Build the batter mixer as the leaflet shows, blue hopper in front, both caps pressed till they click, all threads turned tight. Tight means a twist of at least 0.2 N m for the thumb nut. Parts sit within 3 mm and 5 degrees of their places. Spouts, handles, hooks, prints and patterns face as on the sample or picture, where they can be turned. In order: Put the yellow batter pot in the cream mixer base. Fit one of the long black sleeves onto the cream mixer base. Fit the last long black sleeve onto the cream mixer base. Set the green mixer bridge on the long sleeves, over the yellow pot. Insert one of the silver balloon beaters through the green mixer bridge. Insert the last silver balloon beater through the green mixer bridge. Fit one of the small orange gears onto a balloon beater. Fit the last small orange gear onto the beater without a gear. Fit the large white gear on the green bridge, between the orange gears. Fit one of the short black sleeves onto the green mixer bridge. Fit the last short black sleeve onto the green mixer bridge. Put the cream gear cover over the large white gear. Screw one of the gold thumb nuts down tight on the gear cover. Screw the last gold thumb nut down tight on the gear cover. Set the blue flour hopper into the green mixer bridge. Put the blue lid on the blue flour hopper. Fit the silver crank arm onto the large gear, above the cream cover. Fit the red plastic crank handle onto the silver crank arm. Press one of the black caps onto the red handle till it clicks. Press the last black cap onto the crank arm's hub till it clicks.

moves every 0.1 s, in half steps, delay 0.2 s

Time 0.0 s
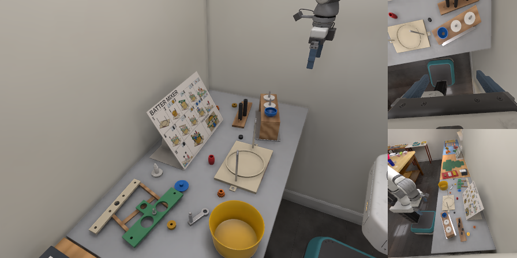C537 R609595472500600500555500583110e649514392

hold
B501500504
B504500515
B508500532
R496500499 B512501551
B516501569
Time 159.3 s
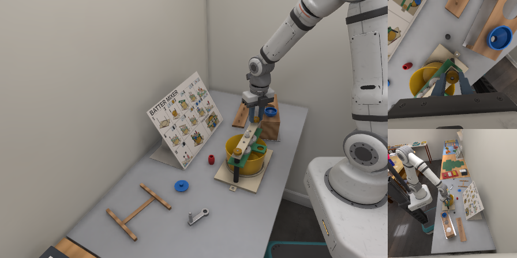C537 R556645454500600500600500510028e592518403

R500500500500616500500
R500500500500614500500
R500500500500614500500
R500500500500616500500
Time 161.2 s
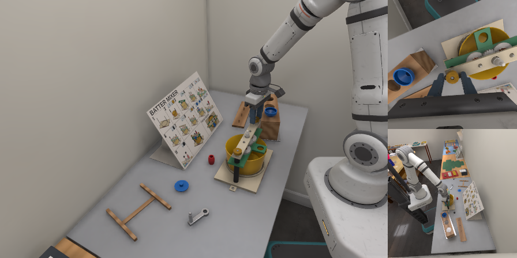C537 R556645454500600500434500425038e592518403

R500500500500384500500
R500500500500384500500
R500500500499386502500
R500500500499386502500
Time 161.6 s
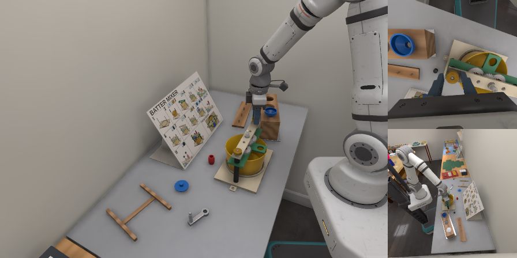C537 R556645455500600500511500401038e592518403

R500500500500384500500
R500500500500384500500
R500500500500386500500
R502500501500386500500
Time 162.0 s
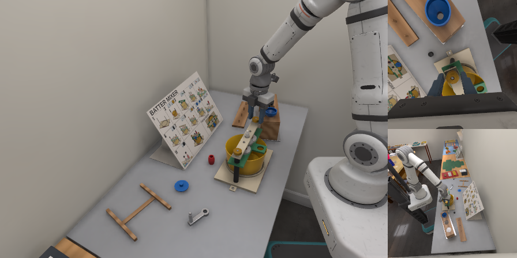C537 R556645454500600500582500442038e592519403

R500498500500384500500
R500498500500384500500
R500500500500384500500
R501500498500386500500
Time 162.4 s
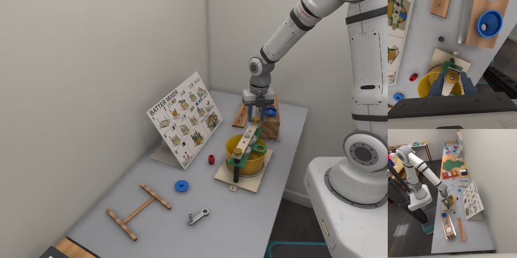C537 R556645455500600500597500523038e592518403

R500500500500386500500
R500500500500384500500
R500500500500384500500
R500500500500386500500
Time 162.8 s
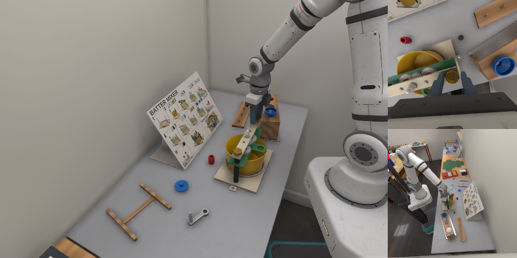C537 R556645455500600500548500588038e592519403

R500500500500386500500
R500500500500384500500
R500500500500384500500
R500498500500386500500
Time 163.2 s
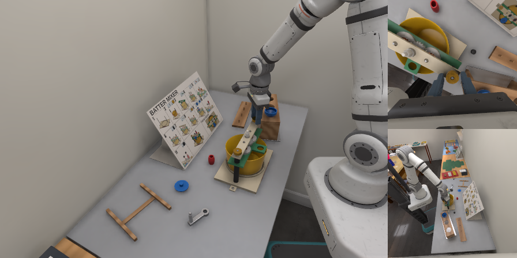C537 R556645455500600500456500590038e592519403

R500498500500386500500
R500500500499384502500
R500500500499384502500
R499500502502386501500
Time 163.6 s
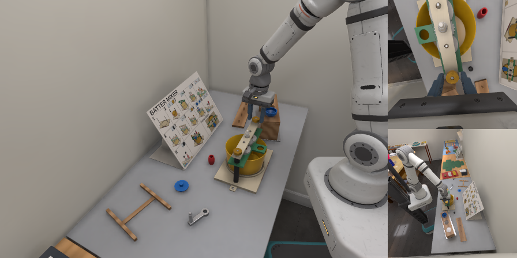C537 R556645454500600500404500526038e592518403

R500500500502394501484
R500500500500432500500
R502502501500482500500
R500502500500542500500
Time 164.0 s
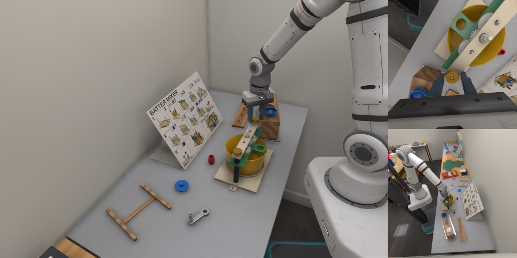C537 R556645455499600500410500457030e592518403

R500502500500590500500
R500502500500612500500
R500502500500618500494
R500502500500618500500
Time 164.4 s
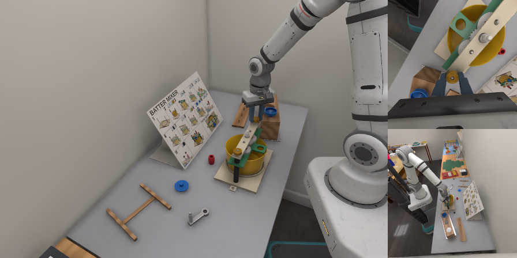C537 R556645455500600500400500496027e592518403

R500502500500618500500
R500502500500618500500
R500502500500618500500
R500502500500618500500
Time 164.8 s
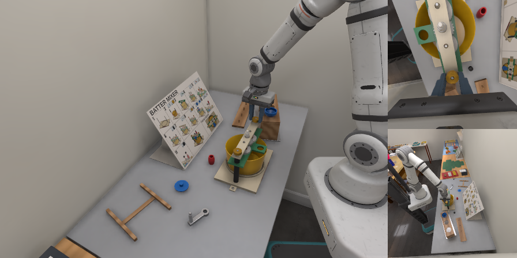C537 R556645455500600501431499573027e592518403

R500502500500618500500
R500502500500616500500
R500502500500616500500
R500502500500618500500
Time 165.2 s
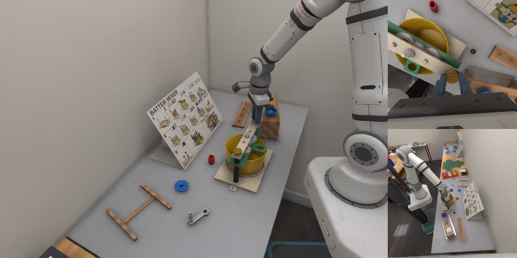C537 R556645454500600500509500600027e592518403

R500502500500618500500
R500502500500618500500
R500502500500618500500
R500502500500618500500
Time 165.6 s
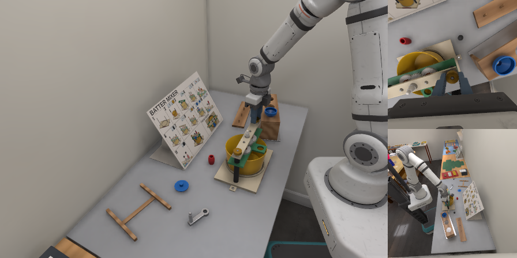C537 R556645454500600500580500559027e592519403

R500502500500618500500
R500502500500618500500
R500502500500618500500
R500502500500616500500
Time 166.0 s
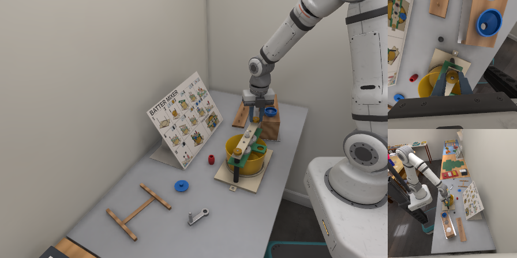C537 R556645454500600500598500479027e592519403

R500502500500616500500
R500502500500618500500
R500502500500618500500
R500502500500616500500
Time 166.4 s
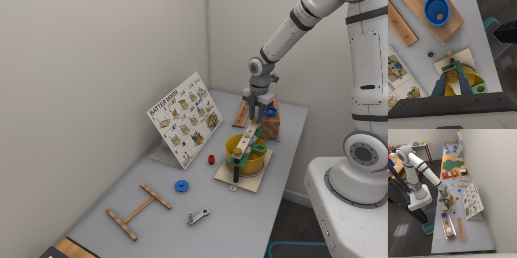C537 R556645454500600500539500408027e592519403

R500502500500616500500
R500502500500618500500
R500502500500610500511
R500502500500570500500
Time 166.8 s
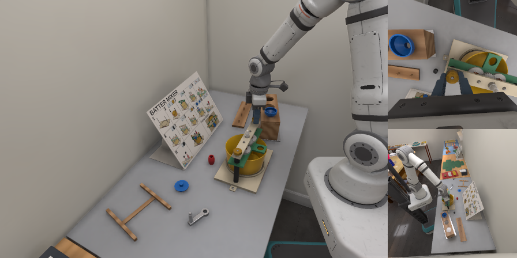C537 R556645455500600500457500410027e592519403

R500500500
R500498500500506500500
hold
hold
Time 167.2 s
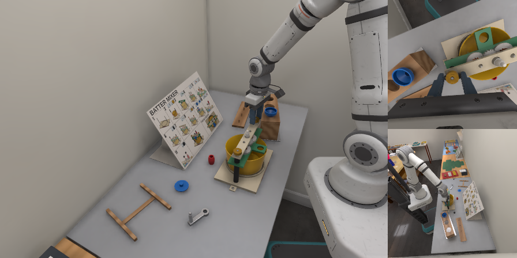C537 R556645455500600500431500427038e592519403

hold
hold
R500500500500454500500
R500500500500406500500
R500500500500388500500
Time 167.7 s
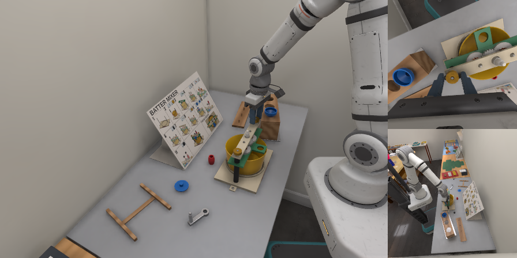C537 R556645455500600500441500420038e592519403

R500500500500386500500
R500500500500386500500
R500500500500386500500
R500500500500386500500
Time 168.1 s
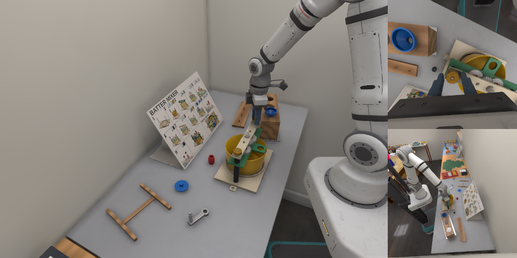C537 R556645455500600500520500402038e592519403

R500500500500386500500
R500500500500386500500
R500500500500386500500
R501500498500386500500
